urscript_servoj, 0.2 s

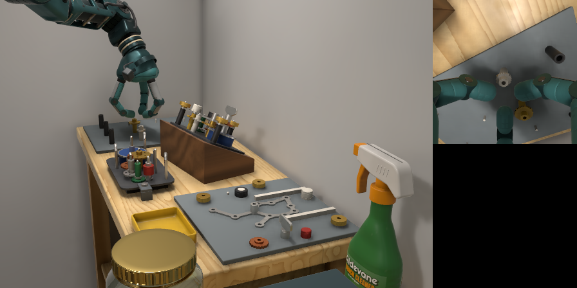R joints -3 25 55 -39 -87 -77, 500 -45 67, 0 0 -100, 9 100 0, 23, tips 0 -19 137, 17 10 137, -17 10 137. Torso joints 840. Base. Camera -384 -744 379, 83 46 -32, 49 -87 1
servoj([-0.0577, 0.4346, 0.9527, -0.6884, -1.5224, -1.3367])
rq_move(216)
set_thumb([0.000, -0.019, 0.137])
set_index([0.017, 0.010, 0.137])
set_middle([-0.017, 0.010, 0.137])
set_torso([0.840])
set_base([0.000, 0.000, 0.0000])

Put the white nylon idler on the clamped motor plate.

servoj([-0.0545, 0.4721, 0.8063, -0.6949, -1.4379, -1.2693])
rq_move(225)
set_thumb([0.000, -0.017, 0.137])
set_index([0.015, 0.009, 0.137])
set_middle([-0.015, 0.009, 0.137])
set_base([0.000, 0.000, 0.0001])
